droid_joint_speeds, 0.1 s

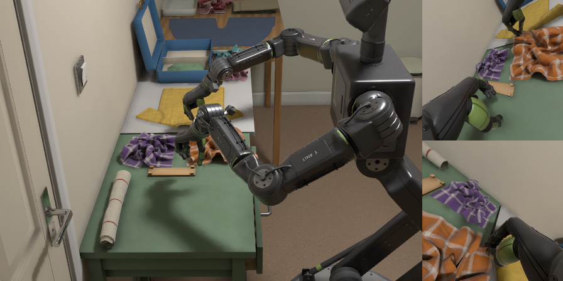R joints 71 65 -83 95 56 -51 43, 554 -364 851, 0 0 -100, 100 -5 0, 0, tips 14 35 123, 23 45 124, 6 46 124, -10 43 56, -22 42 51. L joints 59 13 -59 87 46 -74 15, 537 -45 879, 0 1 -100, -72 70 1, 47, tips 15 -17 124, 24 -79 125, 6 -79 125, -10 -41 66, -22 -39 59. Torso joints 385. Base. Camera 398 1498 1828, 4 -87 -50, -100 -3 -3

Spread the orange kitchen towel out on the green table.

[0.21, 0.15, 0.15, 0.01, 0.34, -0.22, -0.34, 1.00, 0.000, 0.000, 0.000, 0.000, 0.000, 0.000, 0.000, 0.000, 0.000, 0.000, 0.000, 0.000, 0.000, 0.000, 0.000, 0.00, 0.00, 0.00, 0.00, 0.00, 0.00, 0.00, 0.59, 0.000, 0.000, 0.000, 0.000, 0.012, -0.003, 0.000, 0.000, 0.000, 0.000, 0.000, 0.000, 0.000, 0.000, 0.000, 0.000, 0.000, 0.000, 0.00]
